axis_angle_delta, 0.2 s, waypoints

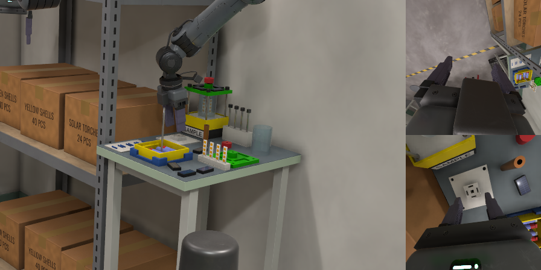R 366 -214 834, 10 -18 -98, -92 -38 -3, 52. L 392 279 1073, 0 0 -100, 0 -100 0, 94. Base. Camera -1610 219 1339, 94 -25 -25, -24 -97 8

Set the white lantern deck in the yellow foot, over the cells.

right position: 0.0 0.0 -0.2; rotation: -0.12 0.20 0.97 6.7
left position: 0.0 0.0 0.0
base: 0.0 0.0 0.0
